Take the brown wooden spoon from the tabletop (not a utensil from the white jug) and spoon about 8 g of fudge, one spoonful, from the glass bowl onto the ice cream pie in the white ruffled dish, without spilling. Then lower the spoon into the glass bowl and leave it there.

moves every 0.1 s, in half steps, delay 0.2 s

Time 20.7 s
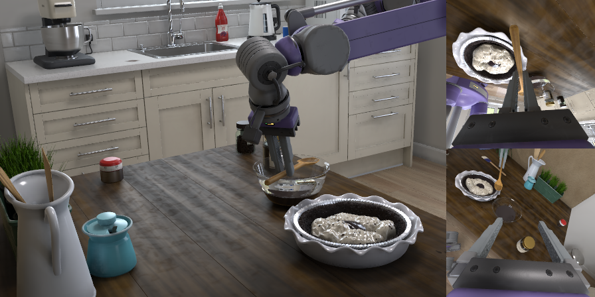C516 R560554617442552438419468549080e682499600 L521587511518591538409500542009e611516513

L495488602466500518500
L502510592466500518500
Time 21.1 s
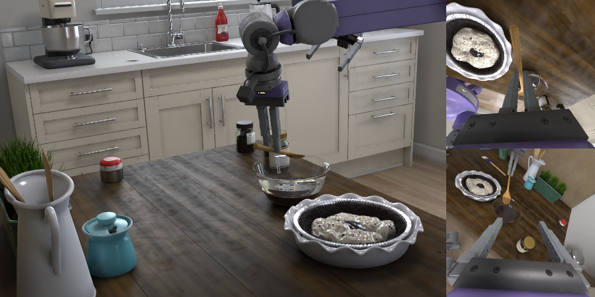C516 R561554618442552438419468549080e682499600 L519584534507599515409500542009e619511523

L507548530490500505500
L504542514
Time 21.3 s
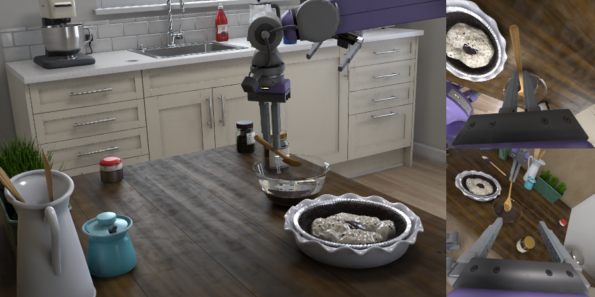C516 R561554618442552438419468549080e682499600 L520588542502600504409500542009e621510525

L503534510
L502530505500500500500
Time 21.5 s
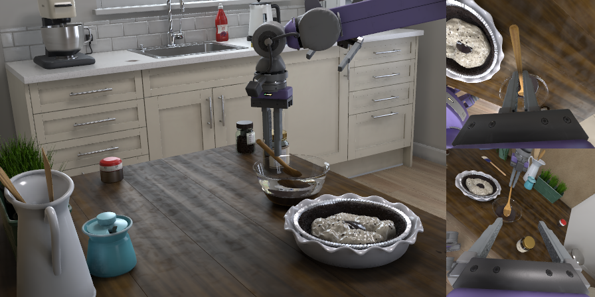C516 R561554618442552438419468549080e682499600 L521594544500600501409500542009e621510526

L502526505
L501518503
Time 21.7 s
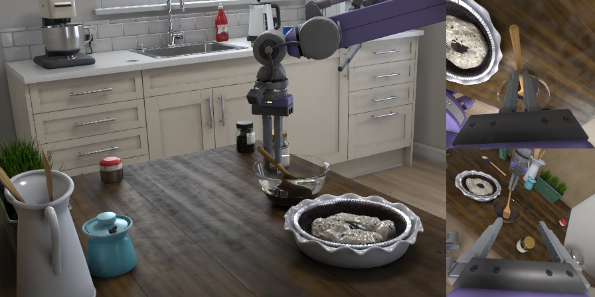C516 R561554618442552438419468549080e682499600 L521597545500600501409500542009e620510526

L500512500
L500506500
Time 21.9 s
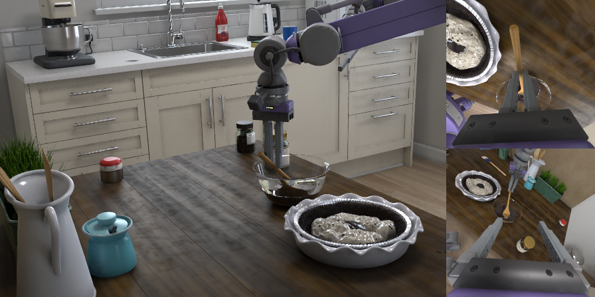C516 R561554618442552438419468549080e682499600 L521600546500600501409500542009e620511526

hold
hold
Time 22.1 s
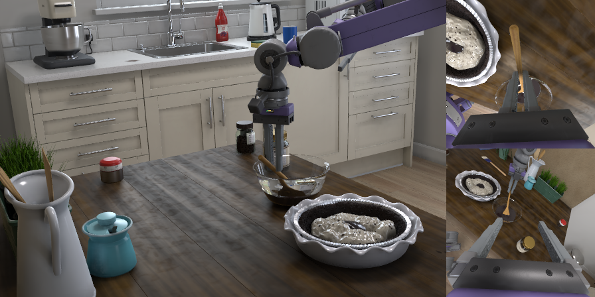C516 R561554618442552438419468549080e682499600 L521601546500600501409500542009e619511526

L500500500500500500535
hold
